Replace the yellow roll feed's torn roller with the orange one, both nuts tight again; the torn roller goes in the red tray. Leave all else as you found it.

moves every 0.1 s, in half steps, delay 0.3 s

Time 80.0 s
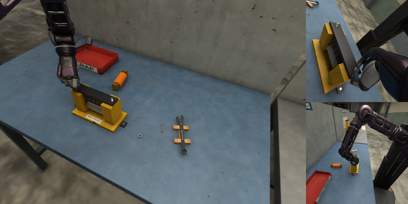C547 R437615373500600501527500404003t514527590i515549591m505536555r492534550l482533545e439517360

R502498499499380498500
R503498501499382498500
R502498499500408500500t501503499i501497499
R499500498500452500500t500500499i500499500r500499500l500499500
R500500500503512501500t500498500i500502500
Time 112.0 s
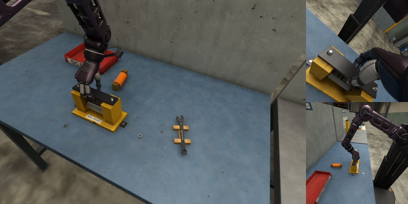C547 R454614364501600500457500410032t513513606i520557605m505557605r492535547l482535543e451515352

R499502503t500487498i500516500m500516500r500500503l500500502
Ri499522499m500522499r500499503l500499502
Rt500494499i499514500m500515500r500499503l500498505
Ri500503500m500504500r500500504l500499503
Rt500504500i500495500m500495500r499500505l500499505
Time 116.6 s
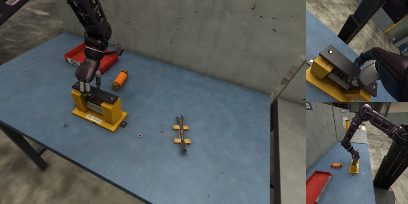C547 R454612365500600500457500410031t513517604i520560606m506560606r492535547l482535543e451514352

R497472459501502502500
R495482428501504502500
R501504409500504500500
R506526405
R511546412
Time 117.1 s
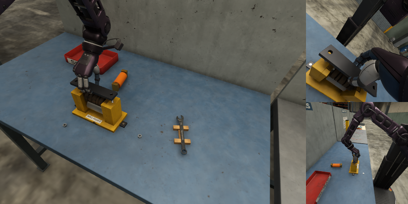C547 R454606363500600501457501410030t513516604i520560606m506560606r492535547l482535543e451508349

R514558422498498501500
R518568428500496500500
R518574435500494500500
R516578442
R512578454499496498500r500501500l500501500
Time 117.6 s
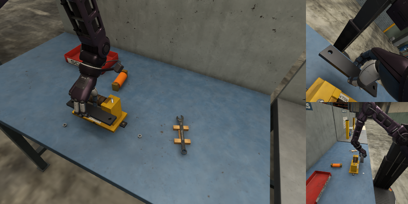C547 R456614342500600501456500410030t513517604i520560606m506560605r492535547l482535543e454508346

R507570470
R502558482
R499540492
R498526494
R497520499
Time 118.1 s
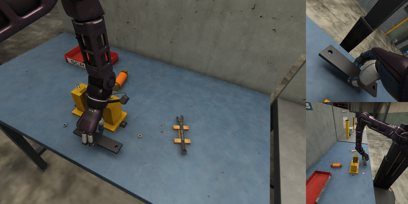C547 R460634329500600501459500409030t513517604i520560606m506560606r492535547l481535543e459524351

R497520499t502517496i499490498m499491497
R498512501500498500500t500506499i500497499m500497499
Rt500499500i500501500m500501500
Rt500497500i500504500m500504500
Rt500495500i500505500m500505500
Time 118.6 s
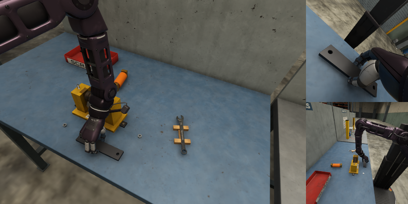C547 R461642328500600501459501409031t513516604i520560606m506560606r492536547l481535543e459533353

Rt500488499i500514499m500515499r500500501l501498502
R497500499t500491500i500511500m500511500r500499505l501497503
Rt500495500i500507500r500500504l500499503
Rm500501500r500499503l500499502
Rr500500502
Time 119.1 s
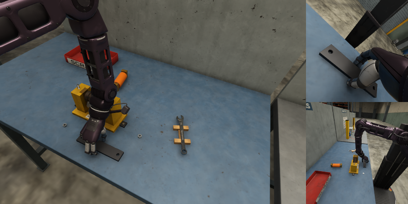C547 R461643328500600500460500409044t513510605i520567606m506566605r492536548l482535543e459533353

Rl500500501
Rr500500502l500500501
hold
Rr500500502l501500501
Rl501500501
R496500499m499501500l500500501
Rr500499501l500500501
Rl500500502
hold
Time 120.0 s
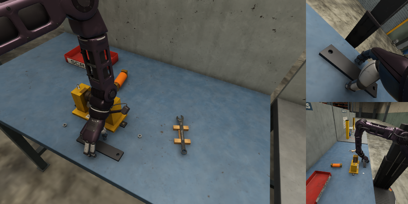C547 R461643328500600500460500409056t513505604i520574606m505573605r492535555l482533548e459533353

hold
R498478501
R498454501
R496422506m501500500
R491400511
R484386528
R480384547
